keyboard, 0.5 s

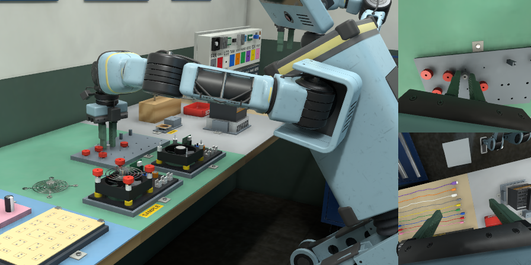R 336 197 1870, 0 100 0, -46 0 -89, 110. L -250 441 1352, 0 100 0, 72 0 69, 20. Base. Camera 470, 1 28 96, 100 -4 0

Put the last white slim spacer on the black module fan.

L> d4 r11 s3 x20
